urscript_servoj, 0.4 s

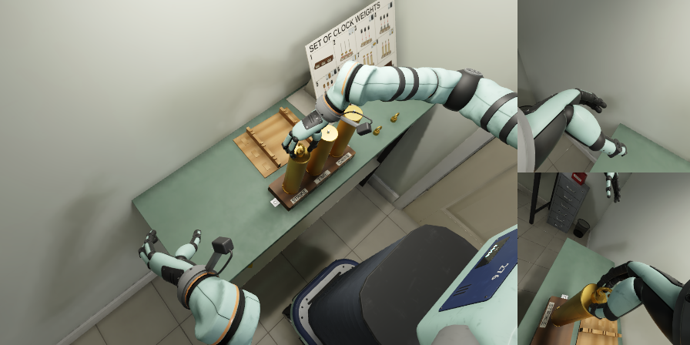R joints 66 36 -49 98 98 -83 27, 479 3 245, -8 2 -100, 43 90 -1, 29, tips 12 18 104, 20 60 105, 5 61 105. L joints 8 59 9 135 59 -93 134, 468 351 322, 63 -44 -64, -58 -82 0, 66, tips 13 0 105, 20 -79 106, 5 -79 105. Torso joints 282. Base. Camera 265 337 866, 34 -31 -89, -65 -76 2
servoj([1.1562, 0.6210, -0.8498, 1.7043, 1.7034, -1.4404, 0.4635]) # right
rq_move(162) # right
set_thumb([0.012, 0.018, 0.104]) # right
set_index([0.020, 0.060, 0.105]) # right
set_middle([0.005, 0.061, 0.105]) # right
servoj([0.1474, 1.0294, 0.1617, 2.3559, 1.0313, -1.6172, 2.3452]) # left
rq_move(45) # left
set_thumb([0.013, 0.000, 0.105]) # left
set_index([0.020, -0.079, 0.106]) # left
set_middle([0.005, -0.079, 0.105]) # left
set_torso([0.282])
set_base([0.000, 0.000, 0.0000])

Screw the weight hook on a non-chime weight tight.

servoj([1.1861, 0.5764, -0.8176, 1.4655, 2.0701, -1.5272, 0.3126]) # right
rq_move(159) # right
set_index([0.020, 0.061, 0.105]) # right
rq_move(46) # left
set_thumb([0.012, 0.000, 0.105]) # left
set_base([0.000, 0.000, -0.0001])
